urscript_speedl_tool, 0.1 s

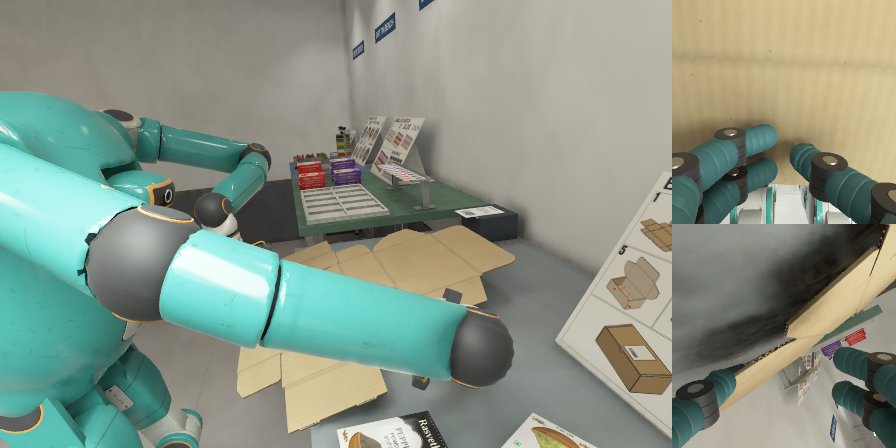R 110 318 530, 0 38 93, -90 -40 16, 59, tips 0 -38 145, 12 38 146, -12 37 146. L -215 403 747, 21 98 3, 15 0 -99, 7, tips 0 12 145, 12 -13 147, -12 -11 147. Base. Camera 1197, -3 29 96, 100 9 0

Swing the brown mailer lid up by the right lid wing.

speedl(in_tool([0.008, -0.009, 0.014, 0.12, -0.14, 0.67]), a=5) # right
rq_move(135) # right
set_thumb([0.000, 0.000, 0.000]) # right
set_index([0.000, 0.000, 0.000]) # right
set_middle([0.000, 0.000, 0.000]) # right
speedl(in_tool([0.000, 0.000, 0.000, 0.00, 0.00, 0.00]), a=5) # left
rq_move(238) # left
set_thumb([0.000, 0.000, 0.000]) # left
set_index([0.000, 0.000, 0.000]) # left
set_middle([0.000, 0.000, 0.000]) # left
set_base([0.000, 0.000, 0.00])
